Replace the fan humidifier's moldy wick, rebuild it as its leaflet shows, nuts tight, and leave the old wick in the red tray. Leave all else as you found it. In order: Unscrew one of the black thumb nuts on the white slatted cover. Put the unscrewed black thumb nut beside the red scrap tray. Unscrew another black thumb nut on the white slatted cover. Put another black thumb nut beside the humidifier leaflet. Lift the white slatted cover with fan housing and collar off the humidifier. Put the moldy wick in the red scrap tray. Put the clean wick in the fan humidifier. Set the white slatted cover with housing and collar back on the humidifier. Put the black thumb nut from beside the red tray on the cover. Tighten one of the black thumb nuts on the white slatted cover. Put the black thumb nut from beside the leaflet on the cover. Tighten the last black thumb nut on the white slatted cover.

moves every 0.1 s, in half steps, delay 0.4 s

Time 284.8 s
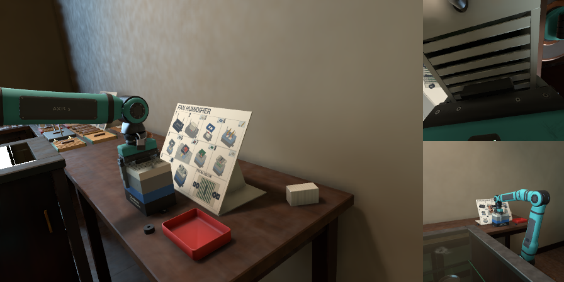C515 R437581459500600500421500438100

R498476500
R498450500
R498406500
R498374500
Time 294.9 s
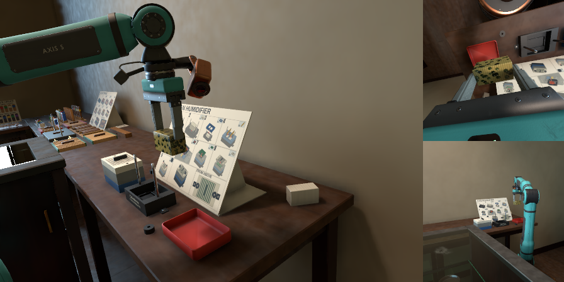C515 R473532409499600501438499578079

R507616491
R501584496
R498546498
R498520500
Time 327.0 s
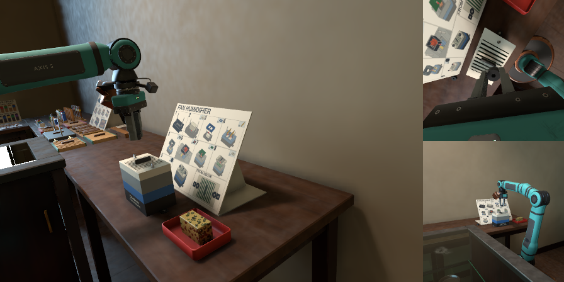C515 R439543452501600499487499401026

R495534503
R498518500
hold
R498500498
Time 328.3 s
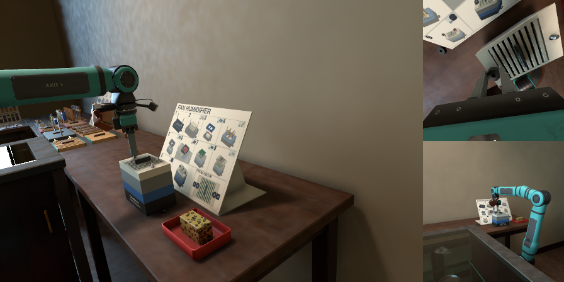C515 R432559466500600500533500406026

R498502500500546500500
R498502500500592500500
R498502500500628500500
R498502500500638500500
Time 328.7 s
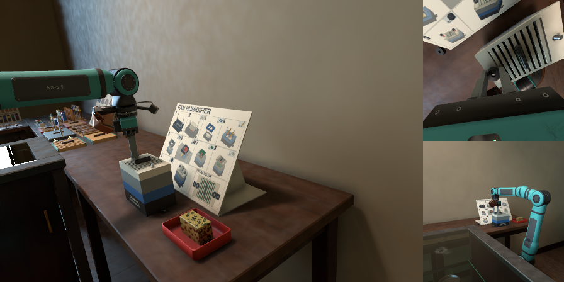C515 R432561466500600500533500406026

R498502500500640500500
R498502500500640500500
R498502500500640500500
R498502500500640500500
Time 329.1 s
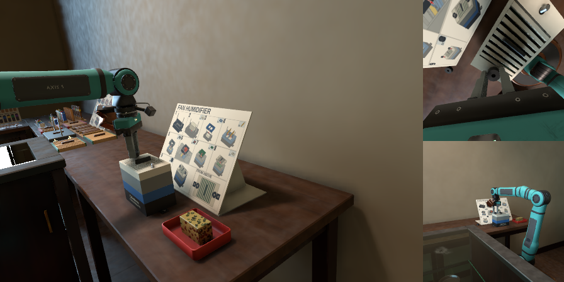C515 R432561466500600500483500401026

R498502500500642500500
R498502500500642500500
R498502500500642500500
R498502500500642500500
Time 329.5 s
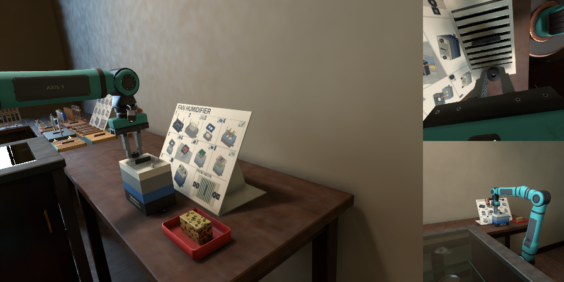C515 R432561466500600500417500444026

R498502500500642500500
R498502500500642500500
R498502500500640500500
R498502500500640500500
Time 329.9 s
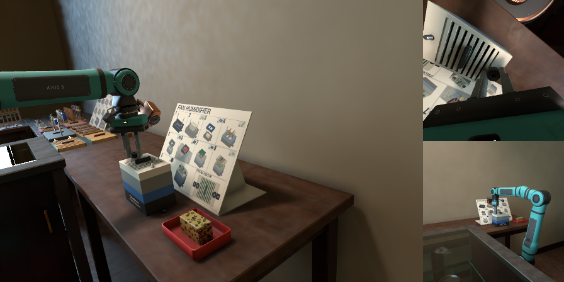C515 R432561466500600500401500512026

R498500500500640500500
R498500500500642500500
R498500500500642500500
R498500500500642500500
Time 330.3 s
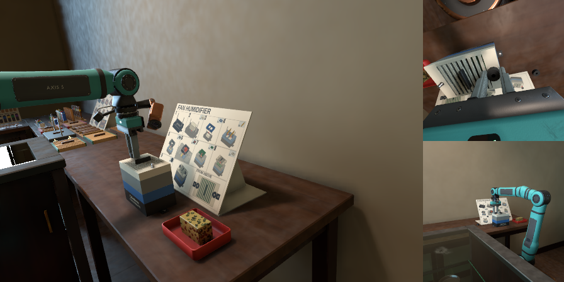C515 R432561466500600500441500581026

R498500500500642500500
R498500500500642500500
R498500500500642500500
R498500498500640500500
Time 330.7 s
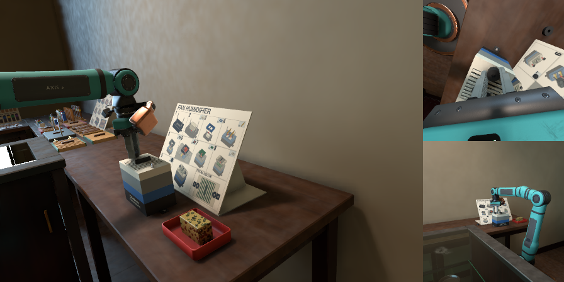C515 R432561466500600500519500598026

R498500498500640500500
R498500498500634500500
R498500498500596500500
R498500500500552500500
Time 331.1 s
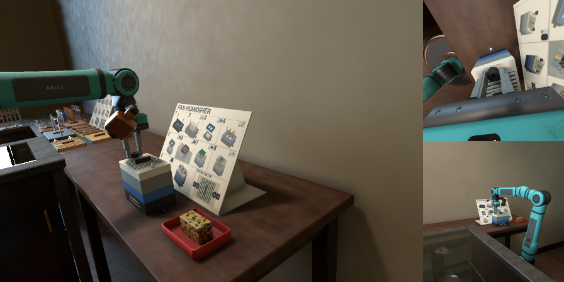C515 R432561466500600500590500544026

hold
hold
hold
hold
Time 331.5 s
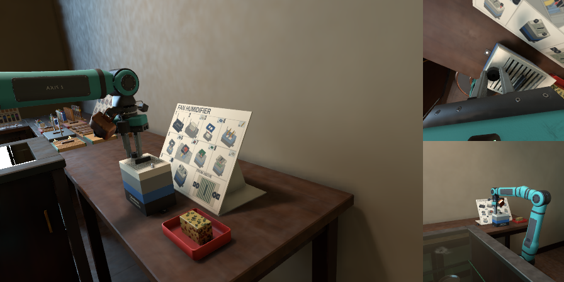C515 R432561466500600500597500477026

R498500498500456500510
R498500498500410500509
R498500498500374500500
R498498500500364500500
R498498500500360500500
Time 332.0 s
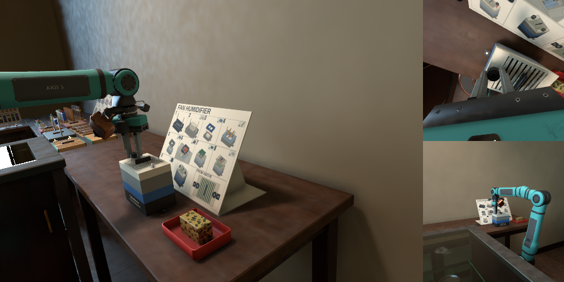C515 R432561466500600500596500473026

R498498500500360500500
R498498498500360498500
R498498498500360498500
R498496498500360498500
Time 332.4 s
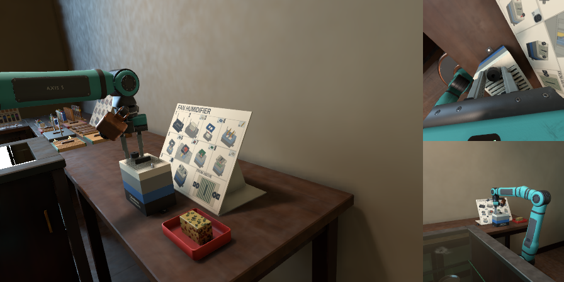C515 R432561466500600500595500532035

R498496500500360500500
R498498500500362500500
R498498500500362500500
R498498498500360500500
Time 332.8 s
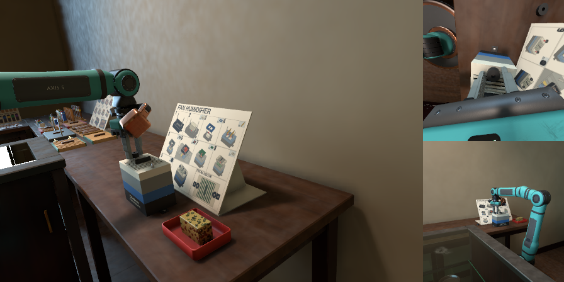C515 R432561466500600500541500591035

R498498498500360500500
R498498498502360500500
R498498498502360500500
R500498498502360500500
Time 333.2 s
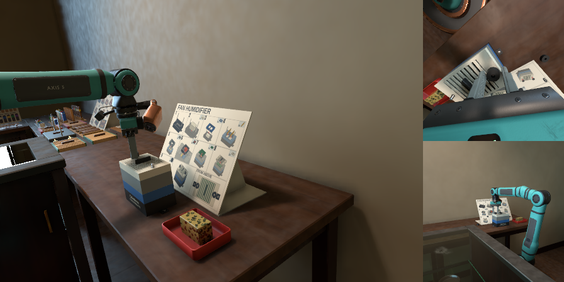C515 R432561466500600500471500596035

R500498498500360500500
R498498500500362500500
R498498500500362500500
R498496500500362500500
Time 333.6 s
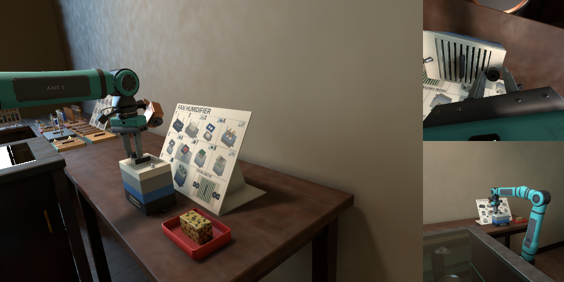C515 R432561466500600500406500535035

R498498498500360500500
R498498498500360500500
R498498498500360502500
R498498500500360502500
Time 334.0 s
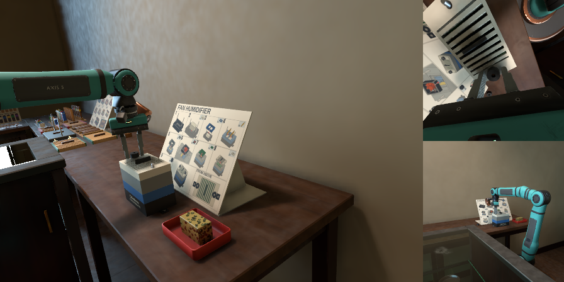C515 R432561466500600500410500456035

R500498500500368500500
R498498500500406500500
R498496498500450500465
R498498498500482500500
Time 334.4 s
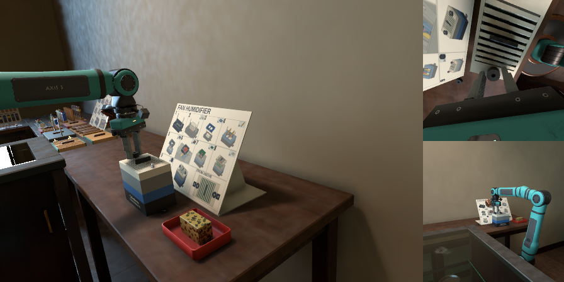C515 R432561466501600500461500408035

R498498498500502500500
R498498500500544500500
R498498500500588500500
R498498500500622500500
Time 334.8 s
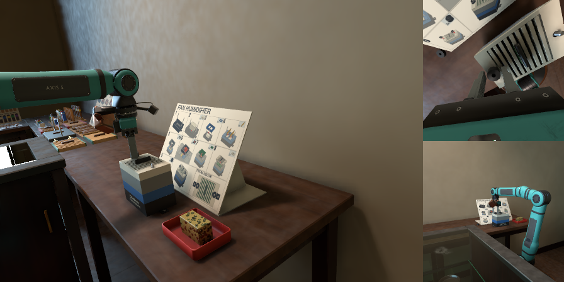C515 R432561466500600500531500405027

R498498500500636500500
R498498500500640500500
R498498500500640500500
R498498498500640500500
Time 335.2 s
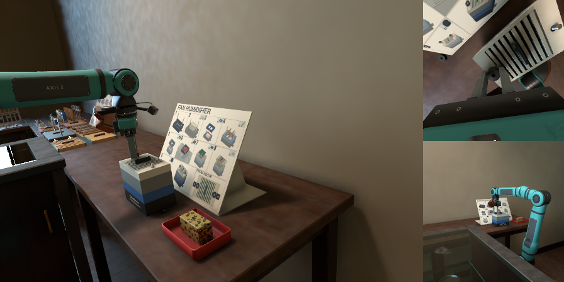C515 R432561466500600500512500401026

R498498498500640500500
R498498498500640500500
R498498498500640500500
R498498498500640500500
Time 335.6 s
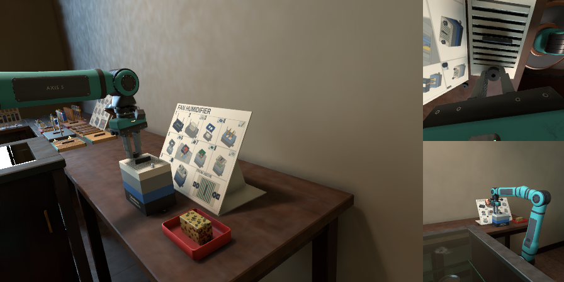C515 R432561466500600500437500422026

R498498498500640500500
R498498498500640500500
R498498498500640500500
R498498498500640500500
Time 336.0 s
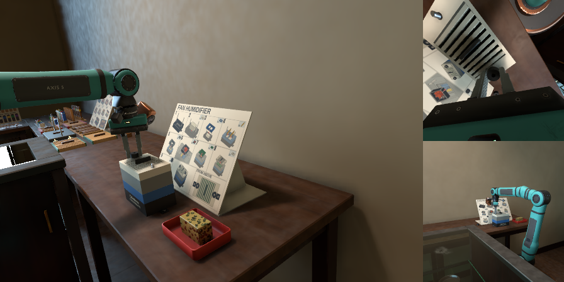C515 R432561466500600500400500493026

R498498500500640500500
R498498500500640500500
R498498500500640500500
R498498500500640500500
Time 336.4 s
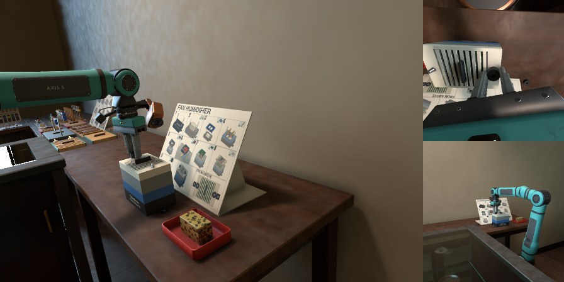C515 R432561466500600500426500568026

R498498500500640500500
R498498500500640500500
R498498500500640500500
R498498500500640500500
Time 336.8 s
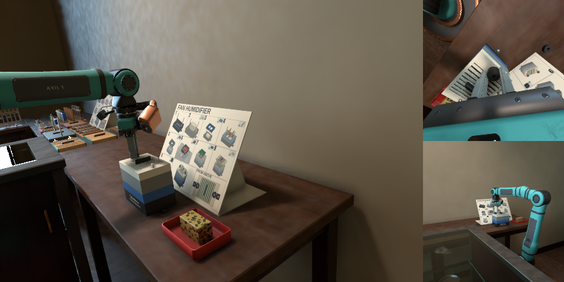C515 R432561466500600500499500600026

R498498500500640500500
R498498500500640500500
R498498500500632500500
R498498500500594500500
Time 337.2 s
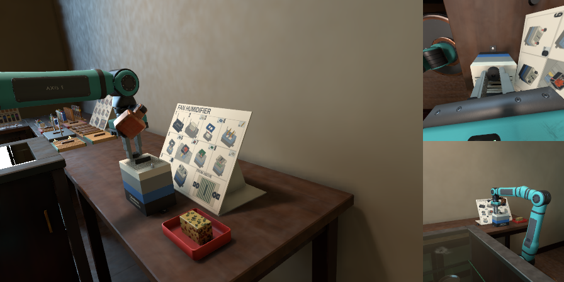C515 R432561466500600500573500569026

hold
hold
R498498500500504500500
hold
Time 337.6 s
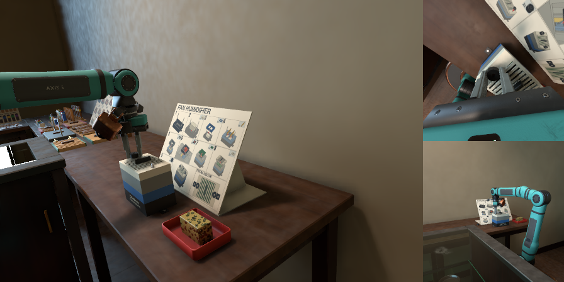C515 R432561466500600500600500495026

hold
hold
R498498500500454500510
R498498500500408500509
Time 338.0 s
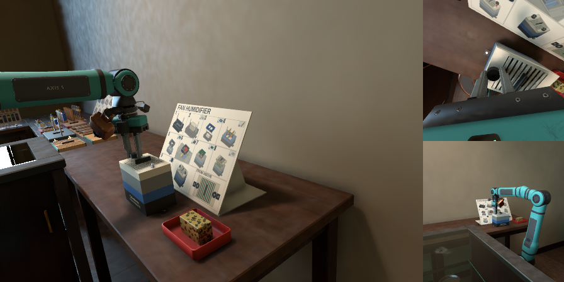C515 R432561466500600500596500473026

R498498500500372500500
R498498500500364500500
R498498498500362500500
R498498498500360500500
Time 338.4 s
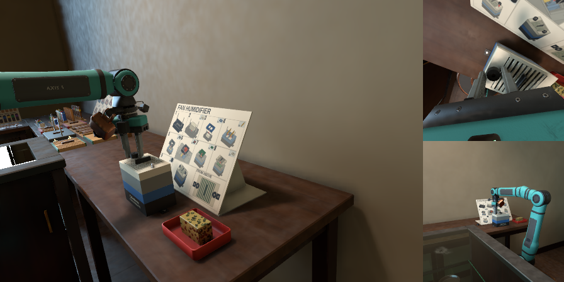C515 R432561466500600500599500485036

R498498498500360500500
R498498500500360500500
R498498500500360500500
R498498500500360500500
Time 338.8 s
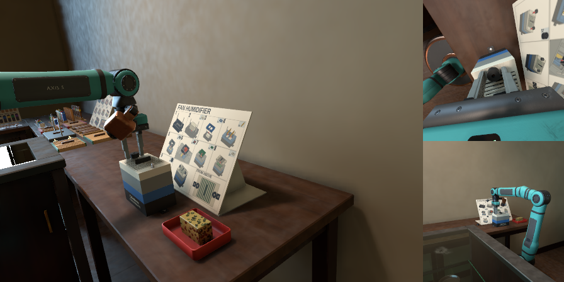C515 R432561466500600500586500551035

R498498498502360500500
R498498498502362500500
R500498498502362500500
R500498498500362498500
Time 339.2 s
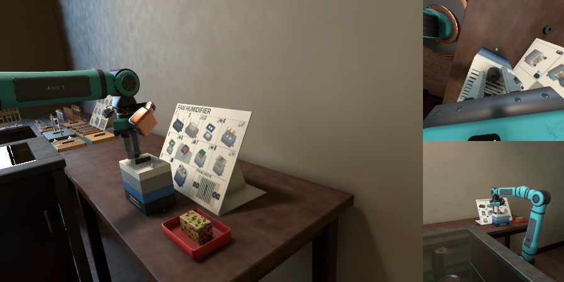C515 R432561466500600500511501599035

R500498500500360498500
R498498500500360500500
R498498498500360500500
R498498498500360500500
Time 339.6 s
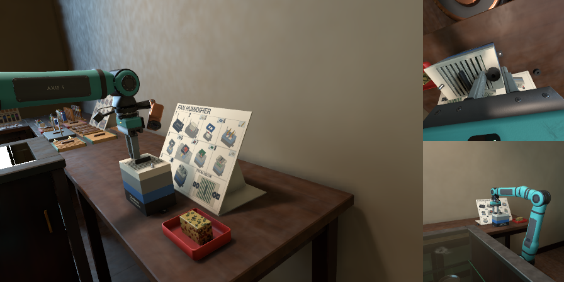C515 R432561466500600500436500577035

R498498498502360500500
R498498498500360502500
R498498498500360502500
R498498500500362500500
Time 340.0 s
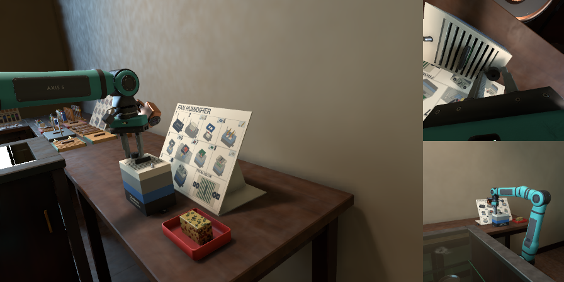C515 R432561466500600499401500515035

R498498500500362500500
R498498500500360500500
R498498498500360502500
R498498498500368502500
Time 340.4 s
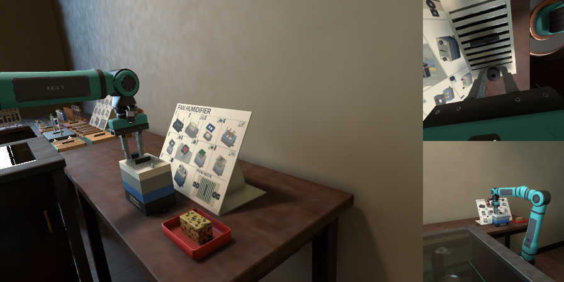C515 R432561466500600500421500438035

R498498498500406500500
R498498500500450500465
R498498500500482500500
R500498500500502500500
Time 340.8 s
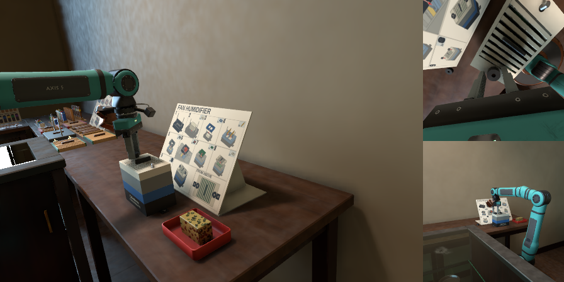C515 R432561466500600500501500400035

R500498500500544500500
R500498500500588500500
R500498500500624500500
R498498500500638500500
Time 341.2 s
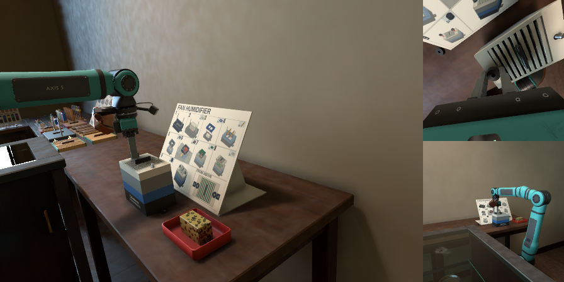C515 R432561466500600500532500405026

R498498500500642500500
R498498498500642500500
R498498498500640500500
R498498498500640500500
